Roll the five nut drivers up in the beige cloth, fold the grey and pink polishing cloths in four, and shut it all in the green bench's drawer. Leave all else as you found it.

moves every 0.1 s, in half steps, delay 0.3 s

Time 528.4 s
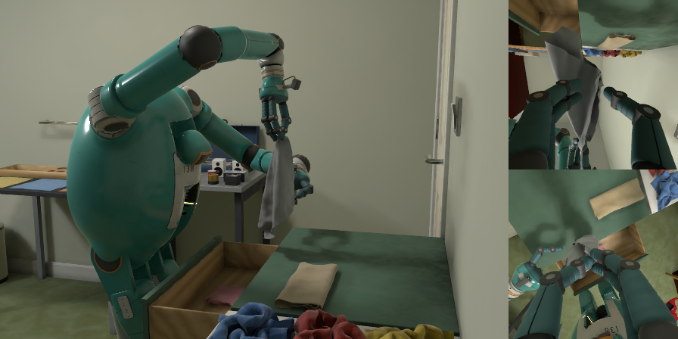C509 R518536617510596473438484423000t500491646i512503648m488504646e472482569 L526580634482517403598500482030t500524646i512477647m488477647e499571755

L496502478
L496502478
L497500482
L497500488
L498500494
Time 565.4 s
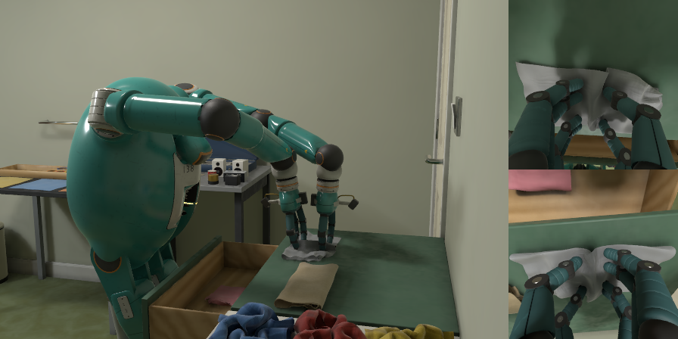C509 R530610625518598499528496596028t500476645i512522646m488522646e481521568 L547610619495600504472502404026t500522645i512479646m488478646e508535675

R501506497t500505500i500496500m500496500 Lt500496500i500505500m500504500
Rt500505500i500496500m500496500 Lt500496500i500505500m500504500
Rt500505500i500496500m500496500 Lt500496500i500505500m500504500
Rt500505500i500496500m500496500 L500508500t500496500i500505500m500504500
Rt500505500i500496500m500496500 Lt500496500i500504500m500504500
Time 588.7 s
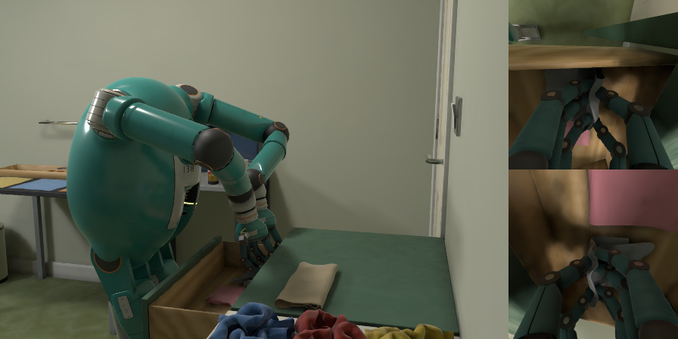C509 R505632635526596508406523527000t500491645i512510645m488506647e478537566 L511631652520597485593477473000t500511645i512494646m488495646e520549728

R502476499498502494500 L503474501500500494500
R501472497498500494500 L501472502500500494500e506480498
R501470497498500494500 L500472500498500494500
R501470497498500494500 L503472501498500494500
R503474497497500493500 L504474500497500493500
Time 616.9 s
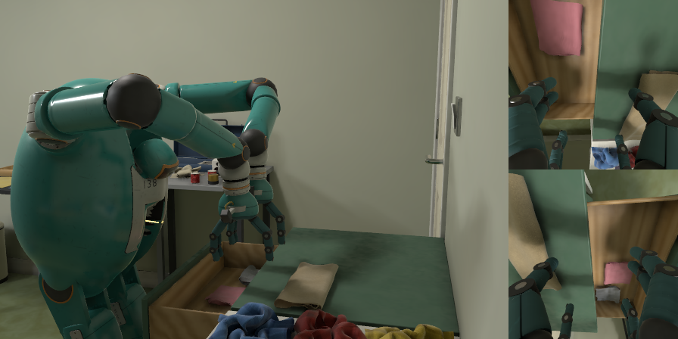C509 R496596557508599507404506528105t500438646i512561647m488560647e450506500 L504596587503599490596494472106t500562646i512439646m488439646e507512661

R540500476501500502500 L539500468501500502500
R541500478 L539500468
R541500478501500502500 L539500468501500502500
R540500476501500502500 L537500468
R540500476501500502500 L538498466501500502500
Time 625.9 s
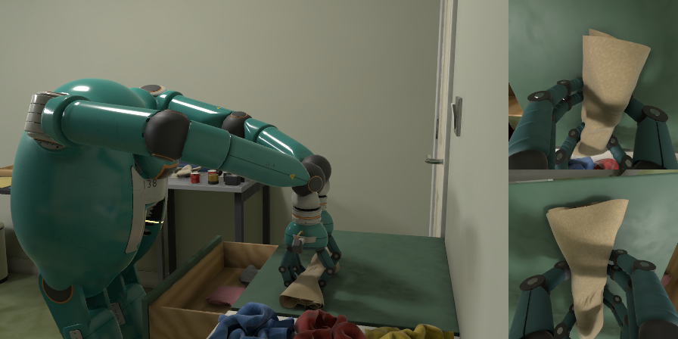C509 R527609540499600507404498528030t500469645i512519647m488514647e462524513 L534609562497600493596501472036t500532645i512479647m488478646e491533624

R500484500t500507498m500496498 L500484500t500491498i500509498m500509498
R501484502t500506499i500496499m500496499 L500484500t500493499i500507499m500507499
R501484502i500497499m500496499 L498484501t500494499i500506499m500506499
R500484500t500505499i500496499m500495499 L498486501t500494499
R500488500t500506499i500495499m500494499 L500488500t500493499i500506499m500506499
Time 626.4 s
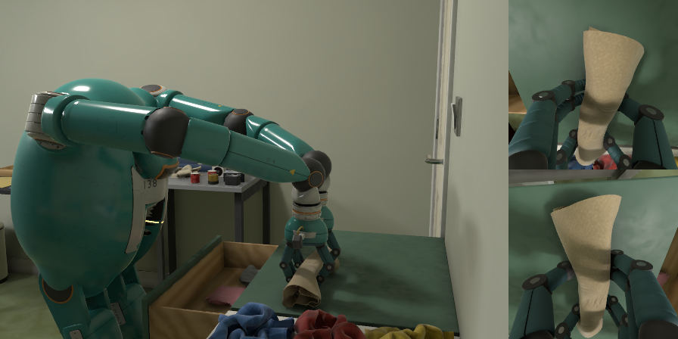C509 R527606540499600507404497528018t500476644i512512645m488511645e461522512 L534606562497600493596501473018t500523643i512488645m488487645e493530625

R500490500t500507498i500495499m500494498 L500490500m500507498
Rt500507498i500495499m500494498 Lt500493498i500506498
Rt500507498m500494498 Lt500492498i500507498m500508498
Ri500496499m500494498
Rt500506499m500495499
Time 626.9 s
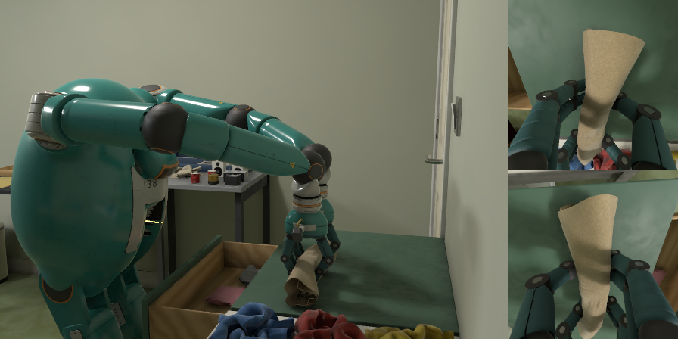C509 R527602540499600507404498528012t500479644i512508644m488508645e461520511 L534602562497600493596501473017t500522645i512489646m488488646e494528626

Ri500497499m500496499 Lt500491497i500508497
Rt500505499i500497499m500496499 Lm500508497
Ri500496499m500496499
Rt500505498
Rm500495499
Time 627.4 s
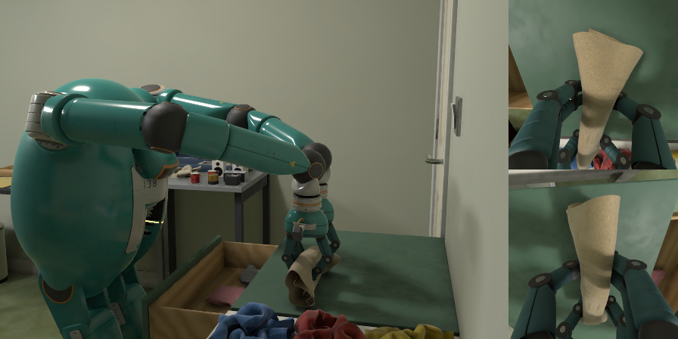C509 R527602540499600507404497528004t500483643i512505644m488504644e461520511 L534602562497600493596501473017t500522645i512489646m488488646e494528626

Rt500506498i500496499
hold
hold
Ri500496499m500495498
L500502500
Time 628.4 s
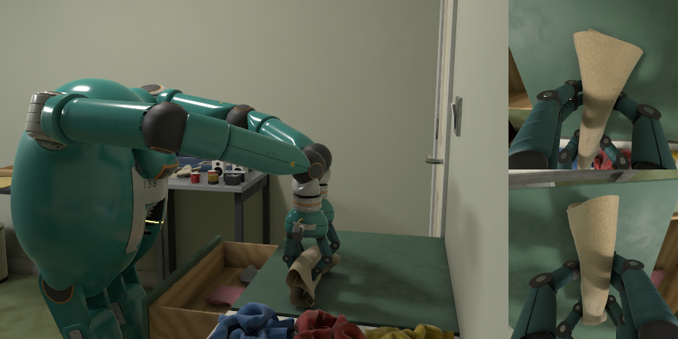C509 R527603540499600507404497528002t500484643i512503645m488503645e461520511 L534603562497600493596501473017t500522645i512489646m488488646e494528626

hold
R500494500 L500496500
R498488501 L498490501
R499484503 L498484501
R499480503t500506498 L499480503
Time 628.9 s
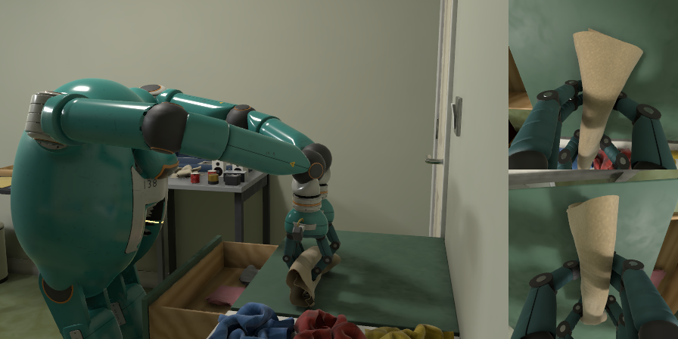C509 R527602540499600507404497528002t500484643i512503645m488503645e461520511 L534603562497600493596501473017t500522645i512489646m488488646e494528626

R497478503 L497478503
R497476503i500496498 L497476503
R495478504 L496478506
R494478507 L494478507
R491478510e497480497 L492478507
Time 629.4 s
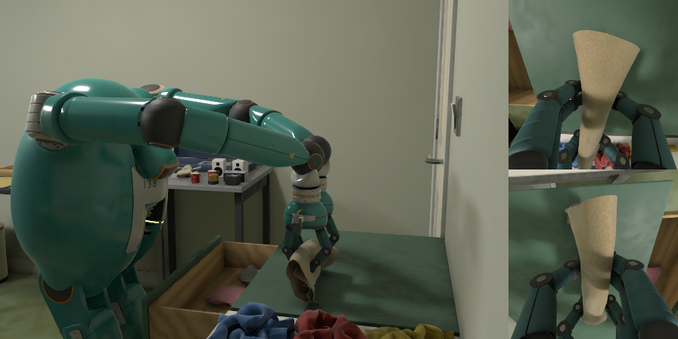C509 R527597541499600507404498528001t500484643i512503645m488503645e460517510 L534597563497600493596501473016t500522645i512489646m488488646e496525629

R491478510e496478495 L488480509
R488480509e494482496 L489480511
R488482509 L489482511
R491478510 L490480508
R489486511 L489486511
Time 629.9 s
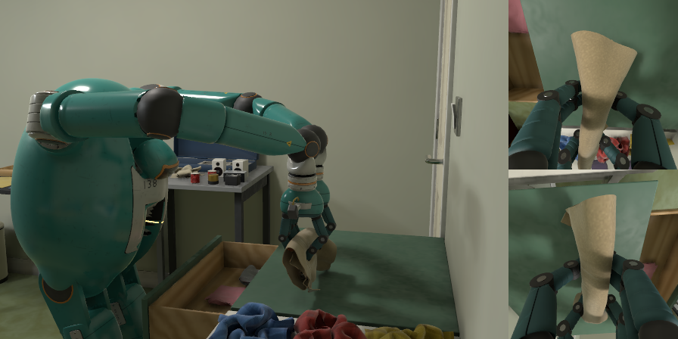C509 R524592543499600507404497528001t500484643i512503645m488503645e459513509 L531592565497600493596501473016t500522644i512490646m488488646e499520634

R492488507 L492488507
R495488504 L495488504t500492498
R496494501 L496494501i500504499
Lm500508498
Rm500494498 Lt500493498
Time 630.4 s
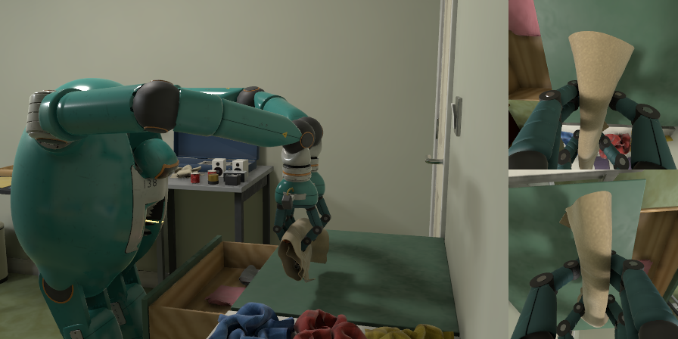C509 R522587545500600507404498528001t500484643i512503645m488503645e458510508 L529588567497600493596501473011t500520644i512494645m488489646e501517638

Li500504499
Lt500493498m500508497
Lt500493498i500504499m500509497
hold
Lt500492498
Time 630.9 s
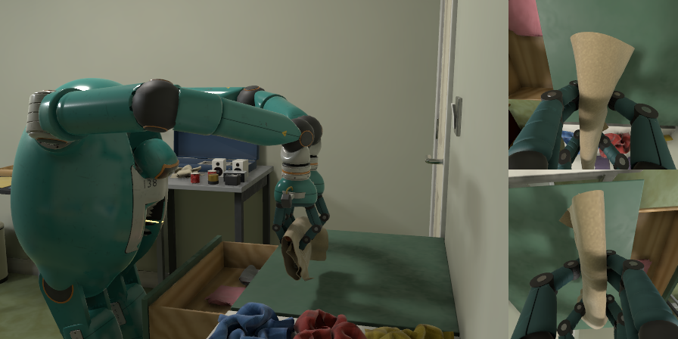C509 R522587545499600507404498528001t500485643i512503645m488503645e458510508 L529587567497600493596501473008t500518644i512496645m488490646e501516638

hold
Li500504498
Lt500492497m500510496
hold
hold
hold
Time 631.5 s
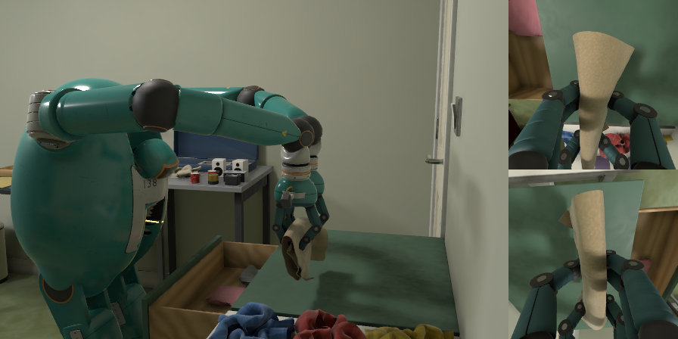C509 R522587545499600507404497528001t500485643i512503645m488503645e458510508 L529587567497600493596501473007t500518644i512496645m488490647e501516638

hold
hold
hold
hold
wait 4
R493498505 L491500506
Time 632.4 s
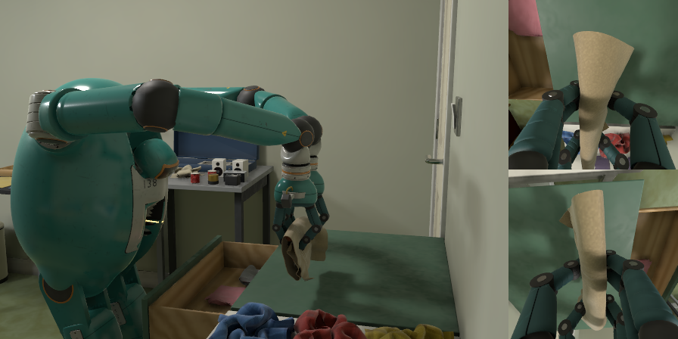C509 R522587545499600507404497528001t500485643i512503645m488503645e458510508 L529587567497600493596501473007t500518644i512496645m488490647e501516639

R485500510 L485500510
R480500514 L480500514
R476500516501500502500t500506498 L476500516
R472500517 L472500517501500502500
R469500519 L469500521
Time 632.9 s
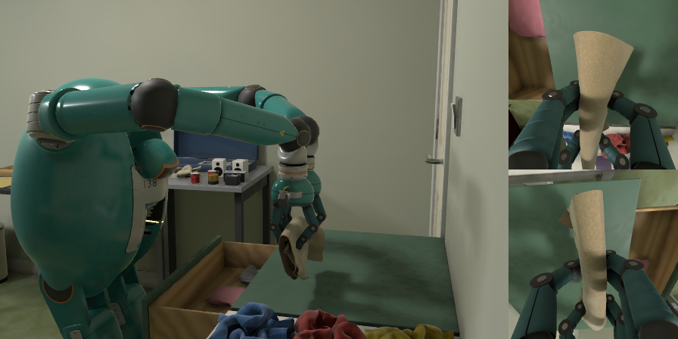C509 R519587547499600507404497528001t500485643i512503645m488503645e457509507 L526588569497600493596501472007t500518644i512496645m488490647e502515642

R464500523501500502500e493486492 L464500523501500502500
R460500524 L461500526
R457500528 L457500528501500502500
R457500528501500502500 L457500528
R455500528500500504500 L455502528501500504500
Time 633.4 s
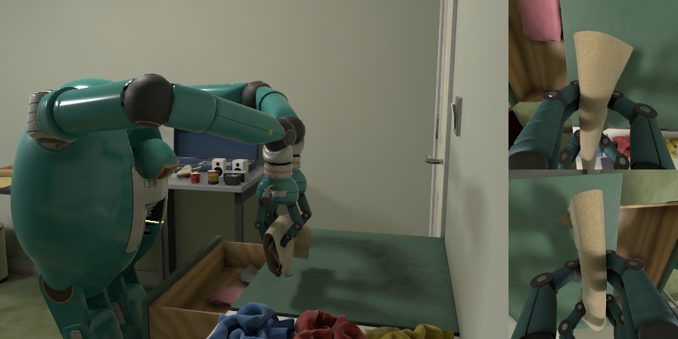C509 R510587552498600508404496528001t500485643i512503645m488503645e454507504 L517588575496600494596502472007t500518644i512497645m488490647e505513650

R455502528 L455502528
R455502528501500502500 L455502528
R455506526501500504500e495492498 L455506526501500502500
R456512524502500506500 L454512525502500506500
R457518521502500506500 L457518521501500508500
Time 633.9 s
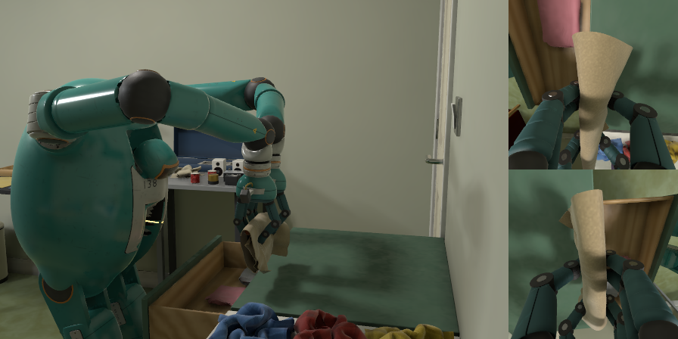C509 R498588560496600508404494528001t500485643i512503645m488503645e453505502 L505588582495600494596504472007t500518644i512497645m488490647e506511658

R456524519501500508500 L457522521501500508500
R458522519501500508500 L459522521503500507500
R456522519503500507500 L458524519503500507500
R456524519503502507500 L456524519503500507500
R457524517501500508500e505508502 L456524519503500507500
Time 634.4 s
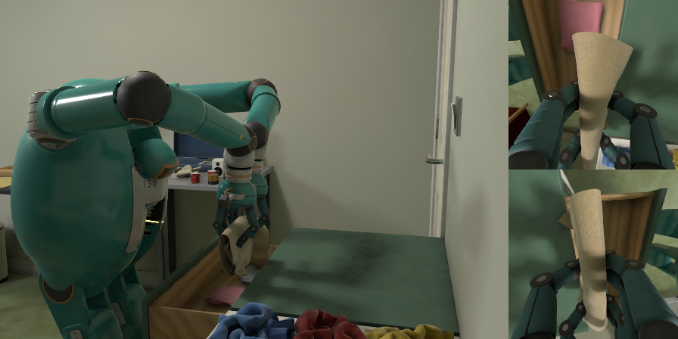C509 R486592566491599509405488527001t500485643i512503645m488503645e453507502 L493593588489599496596510472007t500517644i512497644m488490646e507513662

R458524519501500508500 L458524519503500507500
R460526518503500507500 L460526518503500507500
R461530515502500506500 L461528515501500508500
R466536511503500507500 L465536514501500508500
R472540511503500507500 L472540511503500507500e500522494
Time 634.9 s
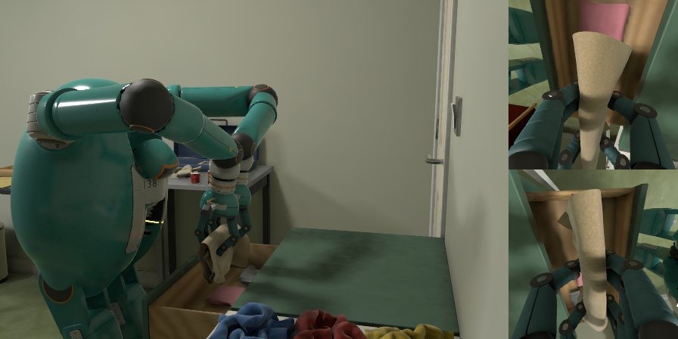C509 R474599571484598512406481528001t500485643i512503645m488503645e454511503 L481600593482598498595517473006t500517644i512497644m488491646e507517663

R477542507501500508500 L475542508502500506500
R479540506500500506500 L479540506502500506500
R481538505502500506500 L481538505502500506500m500509497
R483536505 L485534506502498506500
R486530503501500504500e505518507 L487530505502498506500
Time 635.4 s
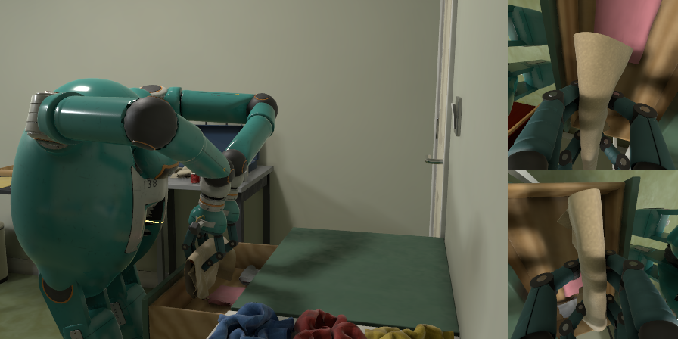C509 R466610574477597513407475527001t500485643i512503645m488503645e455519504 L473610596476597500593523473006t500517644i512497644m488491646e507524662

R486526503500500504500 L487526505500500504500
R488522503500500504500 L489522504499500503500
R492518501 L491518504501500502500
R496510501501500502500 L494510502
hold
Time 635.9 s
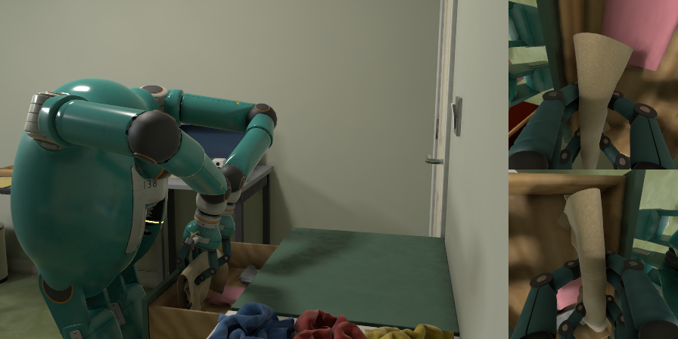C509 R462618575474595514408471527001t500485643i512503645m488503645e456524505 L469618597471596500592528474006t500517644i512497644m488491647e506531661

hold
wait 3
L502498499
L502496499
hold
Lt500492498
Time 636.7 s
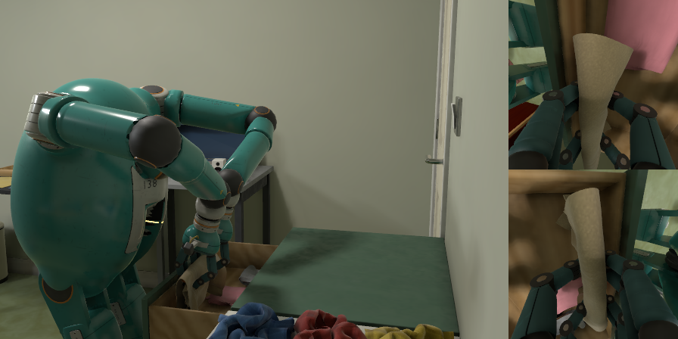C509 R462619575473595515408470526001t500485643i512503645m488503645e456525505 L468619598471596501592528474005t500517644i512497644m488492647e506532661

hold
hold
Lt500492497i500504499m500509496
R500502500 L500502500
R504506499 L504506499
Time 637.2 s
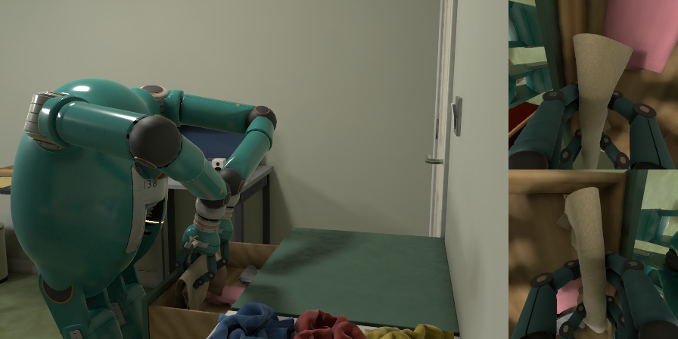C509 R462619575473595515408470526001t500485643i512503645m488503645e456525505 L468619598471596501592528474005t500517644i512497644m488491647e506531661

R506508498 L506508498m500510496
R509510496 L507510497
R511512496 L509512496
R511514496 L511516496
R513516495499500498500 L514516497i500504498
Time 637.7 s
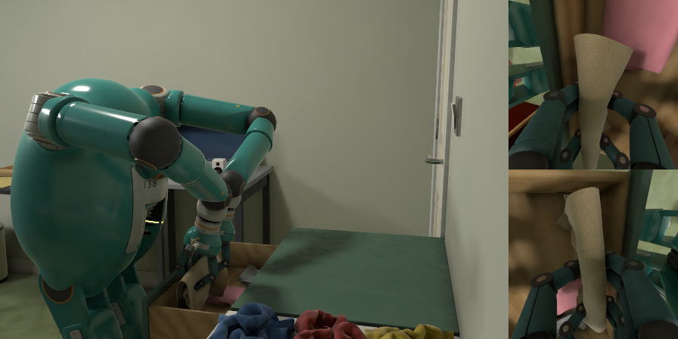C509 R463621575473595515408470526001t500485643i512503645m488503645e456527505 L469621597471596501592528474005t500516644i512498645m488491647e506533661

R517516495 L517514495
R519514495499502496500 L519514495499500498500
R521510494 L521512494
R521510494499500496500 L521510494499500496500
R521510494499500496500 L523510493499500496500
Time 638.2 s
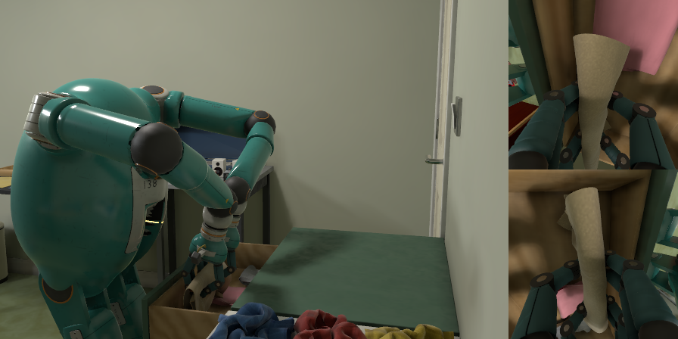C509 R467625574474595514408471527001t500485643i512503645m488503645e457529506 L473625596471596501592528474005t500516644i512498645m488492647e505535660

R521512494498500494500 L521512494499500496500
R521512494498500494500 L521512494498500494500
R521512494497500493500 L519512495497500493500
R519512495498500490500 L519512495498500490500
R517514493498500490500e504498505 L519512495498500490500
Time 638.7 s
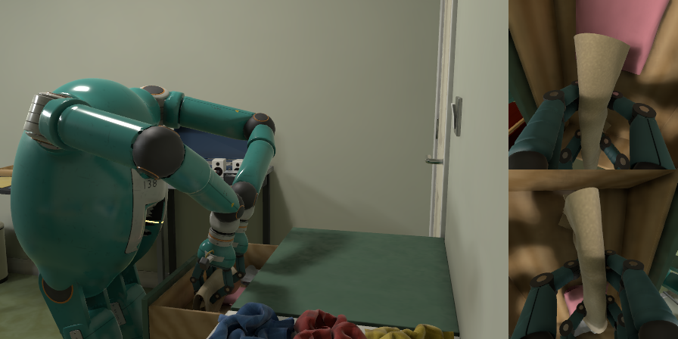C509 R473628572478597513407475527001t500485643i512503645m488503645e457531508 L479628594474597500593525473005t500516644i512498645m488492647e505537659

R517514493497500493500 L519512493496500491500
R517512495496500491500 L517512495496498491500
R514510497496500491500 L514512497496498491500
R509508496497500493500 L509510496497500493500
R509508496497500493500 L507508497497500493500
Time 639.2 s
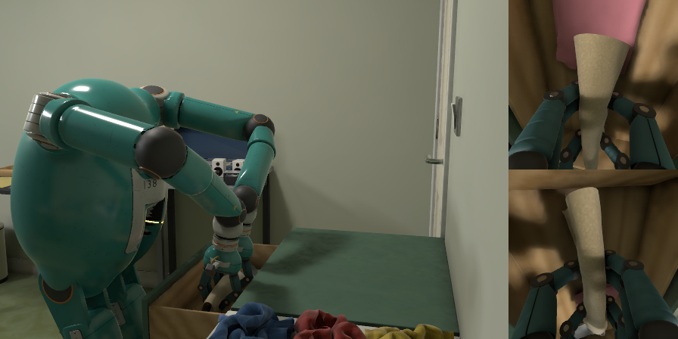C509 R478632570486598511405483527001t500485643i512503645m488503645e458531509 L485632593483598497595516473005t500516644i512498645m488492647e505537658

R507508497497500493500 L509506496499500492500
R507508497498500494500 L508506499500500494500
R506506498498502494500 L506506498499500496500t500492497
R506506498 L506504498499500496500
R504504499499500498500 L504502499499500496500
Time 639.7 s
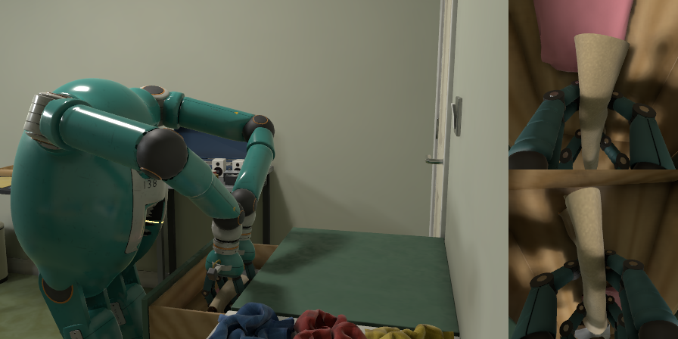C509 R481634570492599509404490527001t500485643i512503645m488503645e458532509 L487634592490599496596509473004t500516644i512498645m488492647e504538657

hold
L500500500
hold
hold
hold
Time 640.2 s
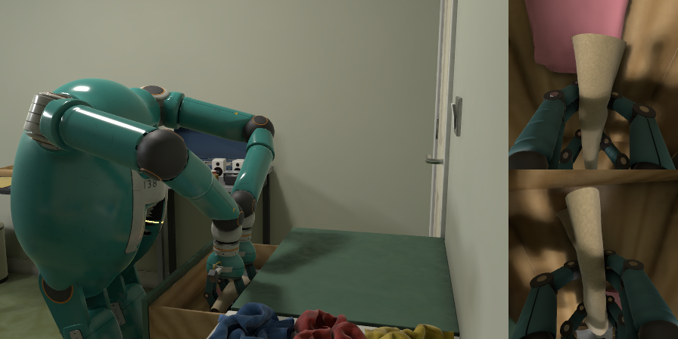C509 R481635569494599508404492528001t500485643i512503645m488503645e458532509 L488635592492600495596506473004t500516644i512498644m488492647e504538657

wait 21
R500502500 L500500500
R502504499 L502502499
R502506499499500498500 L502504499
R502508499 L503506501
R502508499500500500500 L504506500
R504508499 L504506499
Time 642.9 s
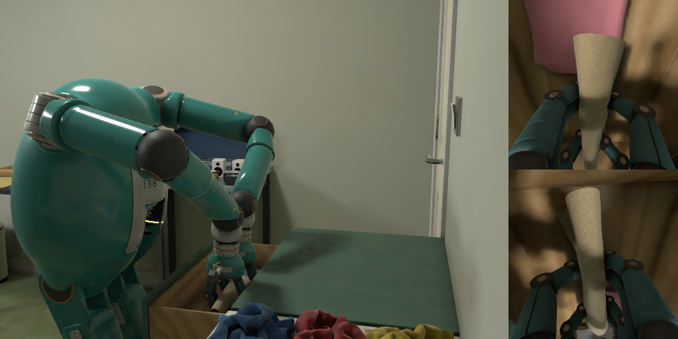C509 R481635569494599508404492528001t500485643i512503645m488503645e458532509 L488635591492600495596506472004t500516644i512498644m488492647e504538657

hold
R502504499
hold
hold
hold
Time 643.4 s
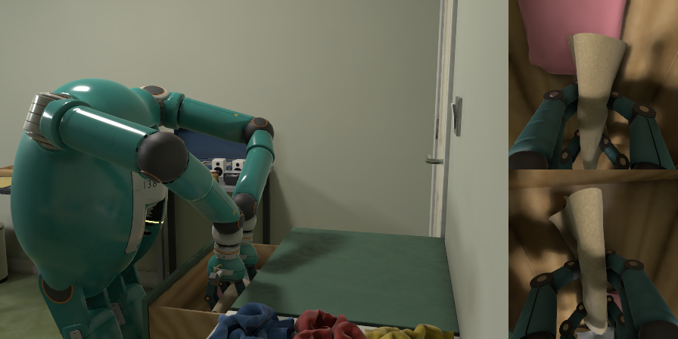C509 R482636569495600508404493528001t500485643i512503645m488503646e459533510 L489637591492600495596506472004t500516644i512498645m488493646e504539657

hold
Rt500505499i500497499m500495498 Li500503499m500507497
Rt500495501i500509502m500508501 L501500502t500503500i500490502m500495500
R502500499499500498500t500479503i500530504m500529503 L503500501499500498500t500520502i500469504m500474502
Rt500469502i500537502m500540501 Lt500531501i500459502m500466501
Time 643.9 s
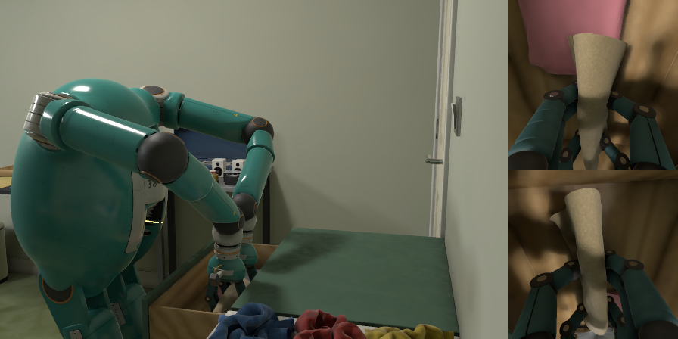C509 R482637569495600508404493528001t500485643i512503645m488503646e459534510 L489637591492600495596506473003t500516644i512498644m488493646e504539657

R502500499499500496500t500470500i500532500 L502500499499500496500t500528501i500462500m500467500
Rt500483499i500523498m500522498 Li500477498m500477498
R500500500499500498500i500512499 L500500500499500498500i500490499m500488499
R500500500499500498500t500499500 L500500500500500496500m500495499
R502500499499500496500 L502500499
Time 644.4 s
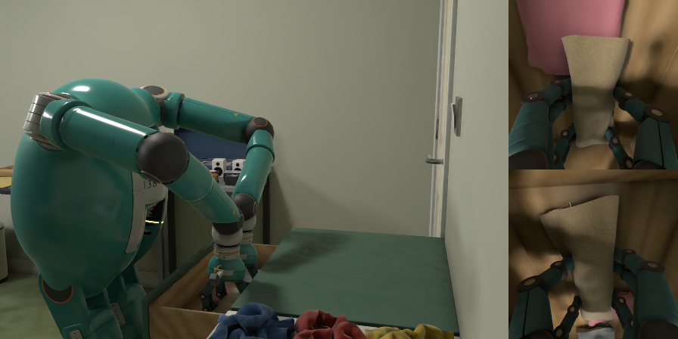C509 R483637569497600508404495528067t500455646i512538648m488540648e459533510 L489637591494600494596504473067t500544646i512459647m488461648e504539657

Rm500501500 L502500499499500498500
R500500500499500498500 L503500501499500498500
R502500499499500496500 L501500502499500496500
L502500499
R502500499499500498500 L502500499499500498500
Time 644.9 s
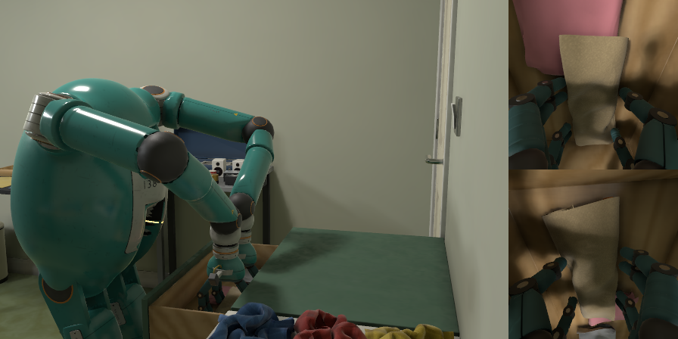C509 R483637569499600507404497528077t500452645i512547647m488546647e459533510 L490637591496600494596502473078t500548646i512453647m488453647e504539657

R502500499499498498500 L500500500499500498500
R500500500499498496500 L500500500499500496500
R500500500
hold
hold
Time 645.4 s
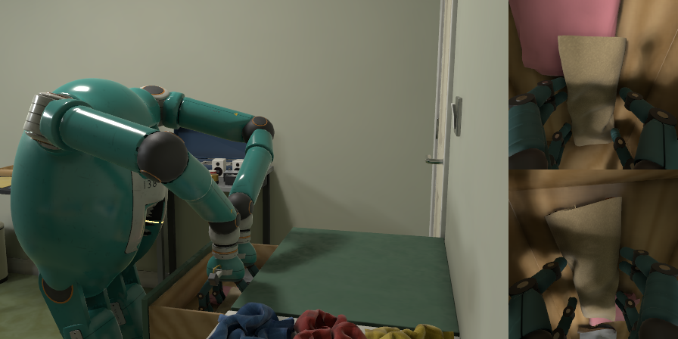C509 R483637569502600506404500527077t500452645i512547647m488547647e459533510 L490637591499600493596499473078t500548646i512453647m488453647e504538657

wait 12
L500502500
hold
hold
hold
hold
